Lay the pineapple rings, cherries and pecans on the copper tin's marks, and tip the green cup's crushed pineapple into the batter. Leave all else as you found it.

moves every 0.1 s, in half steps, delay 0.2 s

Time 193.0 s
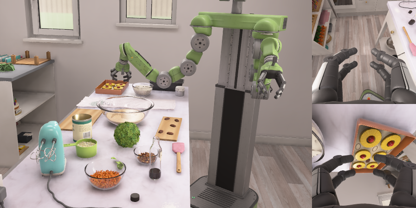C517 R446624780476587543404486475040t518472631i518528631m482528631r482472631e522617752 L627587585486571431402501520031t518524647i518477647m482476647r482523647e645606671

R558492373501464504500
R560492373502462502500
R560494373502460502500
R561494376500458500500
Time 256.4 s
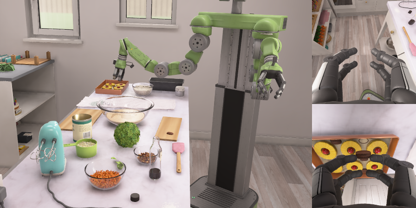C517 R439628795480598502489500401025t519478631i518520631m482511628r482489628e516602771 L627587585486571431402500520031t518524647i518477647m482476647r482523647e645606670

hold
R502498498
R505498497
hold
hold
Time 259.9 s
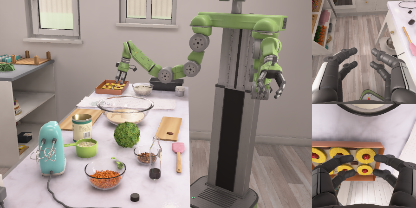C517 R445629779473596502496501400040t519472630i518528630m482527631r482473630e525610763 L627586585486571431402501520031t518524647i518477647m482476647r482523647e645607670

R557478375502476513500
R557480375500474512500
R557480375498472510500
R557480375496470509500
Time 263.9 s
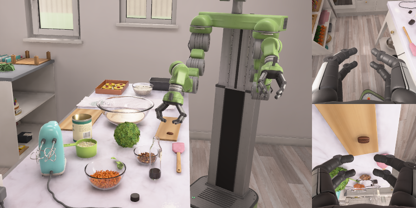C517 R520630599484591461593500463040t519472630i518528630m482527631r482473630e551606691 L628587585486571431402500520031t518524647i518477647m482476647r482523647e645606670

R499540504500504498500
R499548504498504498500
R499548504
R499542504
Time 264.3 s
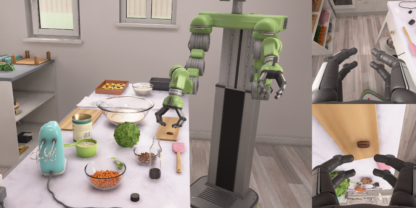C517 R520638599484591461592500460040t519472630i518528630m482527631r482473630e552609693 L628587585486571431402500520031t518524647i518477647m482476647r482523647e645606670

R500526502
R500514502
R500504502
R501504504i500500501
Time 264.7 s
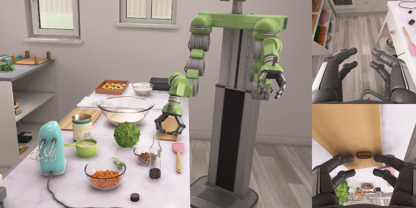C517 R520644599483591461591499460039t519472630i518528630m482527631r482473630e552611694 L628587585486571431402500520031t518524647i518477647m482476647r482523647e645606670

hold
Rt499499501
Rt499503501i500498501m500497500r500502500
Rt500508501i500492501m500492500r500508500
R499502504t500511500i500489500m500488500r500512500
Rt500510500i500488500m500488500r500512500
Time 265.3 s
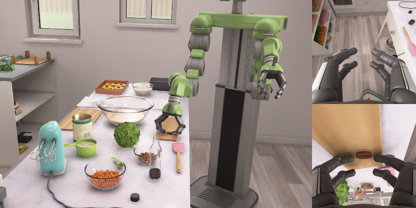C517 R520644600483591461591499460037t518474630i518527630m482526631r482473630e552611694 L628587585486571431402500520031t518524647i518477647m482476647r482523647e645607670

R500502502t500501500i500496500m500495500r500505500
Rt500494499i500501500m500495500r500505500
Rt500497498i500497498m500499499r500501499
Rt500501499i500494498m500496498r500504498
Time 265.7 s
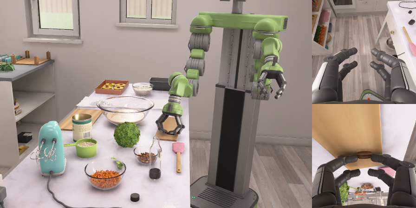C517 R520643600484591461591499460026t518480631i518521631m482515631r482485630e552611694 L628587585486571431402500520031t518524647i518477647m482476647r482523647e645607670

Rt500505499i500491498m500494497r500506497
hold
Rt500506499i500492498m500495499r500505499
hold
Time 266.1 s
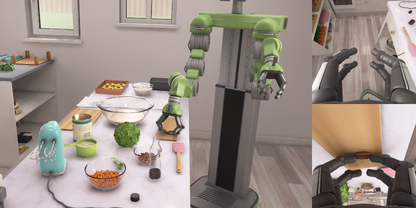C517 R520644599483591461591499460026t518478630i518519630m482510629r482489628e552611694 L628587585486571431402500520031t518524647i518477647m482476647r482523647e645606670

Rr500501500
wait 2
R500500502
R500496502
R500486502
R500472502
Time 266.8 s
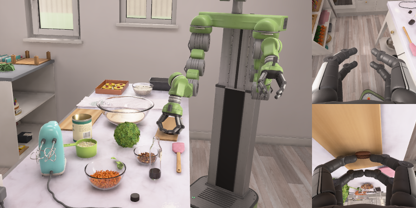C517 R520644600483591461591499460025t518478631i518519631m482507628r482492628e552611694 L628587585486571431402500520031t518524647i518477647m482476647r482523647e645607670

R501460504
R501456504
R502460502
R500472502
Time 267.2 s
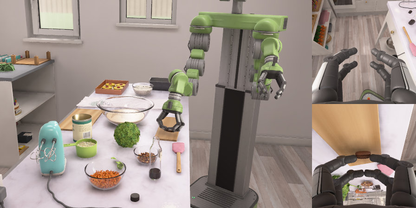C517 R520638600483591461591499460025t518478631i518519631m482507628r482492628e552608693 L628587585486571431402500520031t518524647i518477647m482476647r482523647e645606670

R500486502i500491496
hold
hold
hold
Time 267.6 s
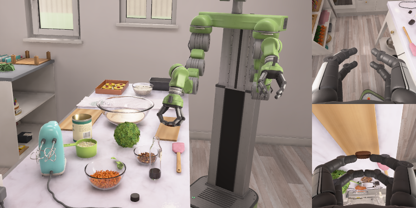C517 R520633600484591461591499460025t518478631i518519631m482507628r482492628e551607692 L628587585486571431402500520031t518524647i518477647m482476647r482523647e645606670

R495486513500502502500
R489470526500504502500
R477450546502506500500
R467434563502506500500
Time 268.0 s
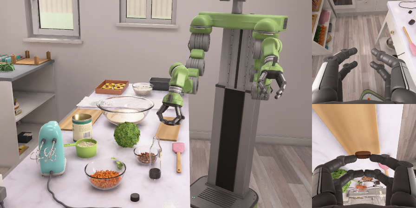C517 R519630602482590461591500458025t518478631i518519631m482507628r482492628e551607693 L628587585486571431402500520031t518524647i518477647m482476647r482523647e645606670

R457426581500508500500
R453428593500512500500
R447444604502514498500
R443462611502516498500
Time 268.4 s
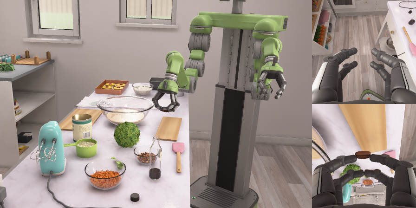C517 R511616617479590462588500453025t518478631i518519631m482507628r482492628e547606698 L628587585486571431402500520031t518524647i518477647m482476647r482523647e645606670

R440476617502516500500
R437484620502518500500
R437490622502520498500
R437496622502522498500
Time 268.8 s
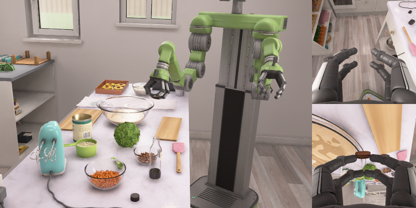C517 R499610641475590465582500443025t518478631i518519631m482507628r482492628e543607710 L628587585486571431402500520031t518524647i518477647m482476647r482523647e645606670

R437498622502524500500
R437502622502524500500
R439504621504526499500
R439506621502526498500
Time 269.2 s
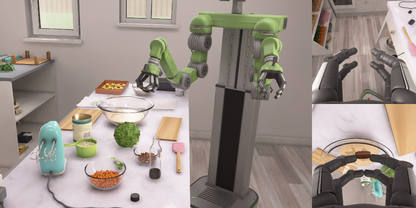C517 R486609666470590469572500431025t518478631i518519631m482507628r482492628e542608723 L628587585486571431402500520031t518524647i518477647m482476647r482523647e645606670

R437510620502528500500
R437512620502528500500
R439514621502528500500
R439514621502528500500
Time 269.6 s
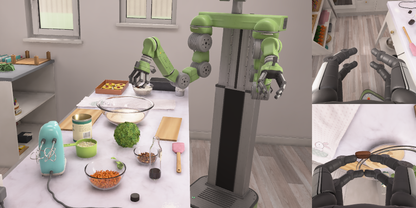C517 R473611691466591476557500418025t518478631i518519631m482507628r482492628e540610734 L628587585486571431402500520031t518524647i518477647m482476647r482523647e645606670

R439514621502528500500
R439512621502528500500
R440512619500528500500
R440512619502528500500
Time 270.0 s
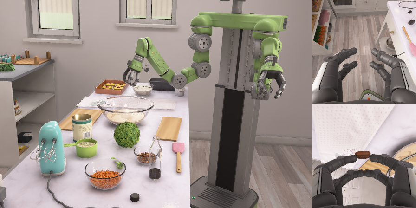C517 R460614717462591483540500408025t518478631i518519631m482507628r482492628e536612742 L628587585486571431402500520031t518524647i518477647m482476647r482523647e645606670

R440512619502526502500
R440512619502524502500
R440512619500522502500
R440512617500522500500
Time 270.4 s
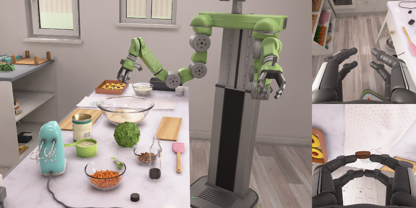C517 R447617742459591490523500403025t518478631i518519631m482507628r482492628e528613750 L627587585486571431402500520031t518524647i518477647m482476647r482523647e645606670

R440512619502520500500
R440512619502520502500
R442512617502518502500
R442510617502516502500
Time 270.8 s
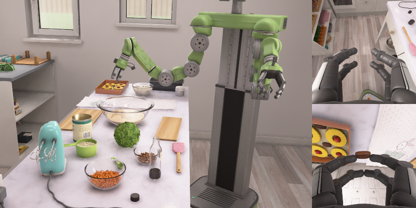C517 R434620767459591496508499400025t518478631i518519631m482507628r482492628e519612760 L627586585486571431402500520031t518524647i518477647m482476647r482523647e645606670

R440510617502516502500
R440510617502514502500
R440512617502512502500
R440510617501512504500
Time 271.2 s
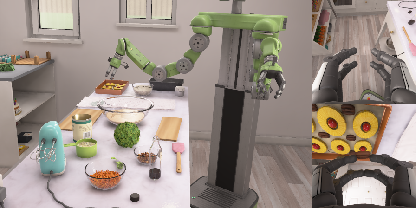C517 R422623792459591501497500400025t518478631i518519631m482507628r482492628e511605771 L627586585486571431402500520031t518524647i518477647m482476647r482523647e645606670

R446508608501510504500
R453508595502508502500
R466506569502506502500
R477500542
